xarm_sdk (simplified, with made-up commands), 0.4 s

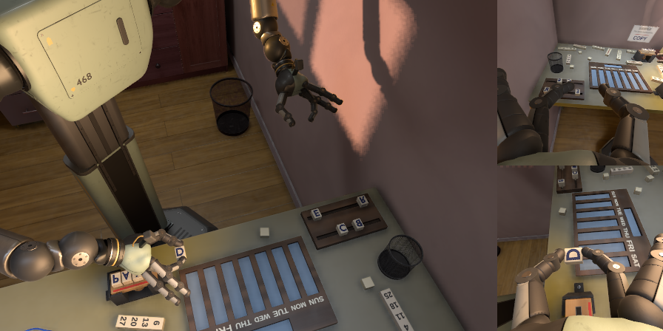R 401 -138 155, 49 62 -61, 80 -61 2, 24, tips 0 -33 145, 23 103 128, 0 9 147, -23 103 128. L 451 334 281, 78 -54 -31, -57 -82 -1, 38, tips 0 39 145, 23 -103 128, 0 -17 147, -23 -103 128. Base. Camera 743 -308 974, -36 48 -80, 80 60 0
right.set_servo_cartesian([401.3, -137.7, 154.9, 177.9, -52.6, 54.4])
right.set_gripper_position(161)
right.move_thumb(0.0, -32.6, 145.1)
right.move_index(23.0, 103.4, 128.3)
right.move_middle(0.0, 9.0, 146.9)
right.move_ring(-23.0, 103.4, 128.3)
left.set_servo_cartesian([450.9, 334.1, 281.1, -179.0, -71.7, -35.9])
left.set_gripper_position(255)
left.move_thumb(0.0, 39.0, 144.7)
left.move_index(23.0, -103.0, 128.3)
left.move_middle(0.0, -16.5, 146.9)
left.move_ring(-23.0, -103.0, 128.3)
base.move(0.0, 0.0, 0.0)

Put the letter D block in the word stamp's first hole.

right.set_servo_cartesian([349.0, -204.5, 149.6, 177.9, -52.6, 53.0])
right.set_gripper_position(61)
right.move_thumb(0.0, -21.1, 142.6)
right.move_index(23.0, 103.0, 128.5)
right.move_middle(0.0, -5.4, 140.7)
right.move_ring(-23.0, 103.0, 128.5)
left.set_servo_cartesian([450.9, 333.9, 281.2, -179.0, -71.7, -35.8])
left.set_gripper_position(257)
left.move_thumb(0.0, 39.1, 144.8)
left.move_index(23.0, -103.3, 128.1)
left.move_middle(0.0, -16.4, 147.0)
left.move_ring(-23.0, -103.3, 128.1)
base.move(0.0, 0.1, 0.0)
